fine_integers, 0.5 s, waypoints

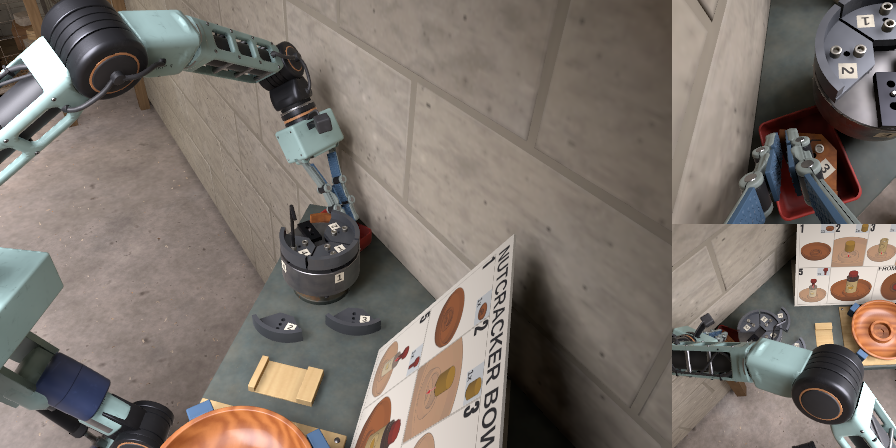R 548 369 63, 46 -32 -83, -58 -82 0, 8. Base. Camera 670 -415 674, -14 77 -62, 99 16 -1
54805,36929,6320,27144,-8620,8263,769,0,0,0

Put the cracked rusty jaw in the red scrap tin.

54849,36928,3933,27164,-8616,8272,1788,0,14,1
